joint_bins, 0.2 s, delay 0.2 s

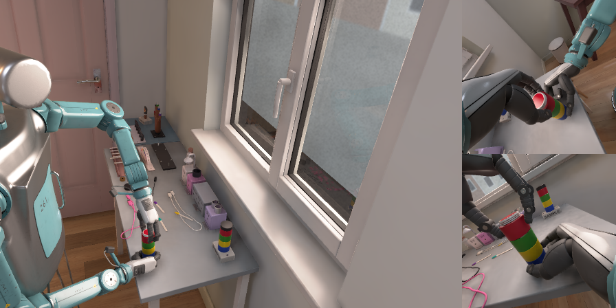R joints 4 1 -40 74 -48 1 124, 403 99 14, 17 91 -37, 98 -18 0, 24, tips 14 20 124, 14 73 125, 6 45 63. L joints 76 46 -106 113 52 -34 19, 401 101 101, 0 0 -100, -47 88 0, 36, tips 16 -21 124, 24 -73 125, 6 -73 125. Torso joints 350. Base. Camera 376 -864 980, 25 84 -49, 97 -23 11

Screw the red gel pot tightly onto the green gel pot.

128 127 129 126 127 129 127 24 128 128 128 128 128 128 128 128 128 119 124 144 108 195 106 26 57 128 128 128 128 128 128 128 128 128 129 128 128 128
